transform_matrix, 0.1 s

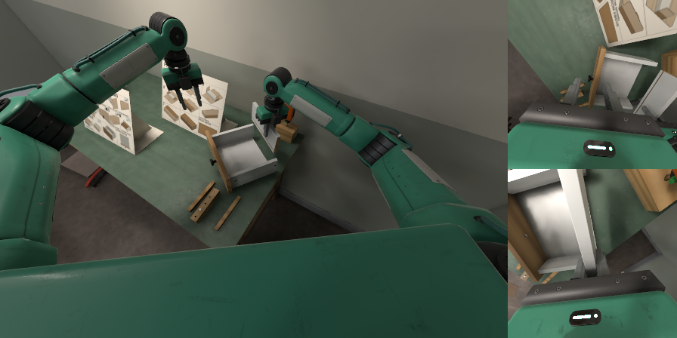R 637 -118 176, -2 7 -100, 31 -95 -7, 15. L 683 162 298, -1 2 -100, 32 -95 -2, 44. Base. Head -6 55. Camera 129 -7 669, 56 -6 -83, -10 -100 0
right matrix: 0.950 0.310 -0.018 0.637 0.311 -0.948 0.068 -0.118 0.004 -0.070 -0.998 0.176; gripper: 0.015
left matrix: 0.946 0.324 -0.012 0.683 0.324 -0.946 0.017 0.162 -0.006 -0.020 -1.000 0.298; gripper: 0.044
base: 0.000 0.000 0.000
head: -0.098 0.968

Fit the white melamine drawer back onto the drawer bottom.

right matrix: 0.944 0.328 -0.010 0.644 0.329 -0.944 0.022 -0.128 -0.002 -0.024 -1.000 0.151; gripper: 0.000
left matrix: 0.946 0.323 -0.011 0.682 0.323 -0.946 0.017 0.162 -0.005 -0.019 -1.000 0.298
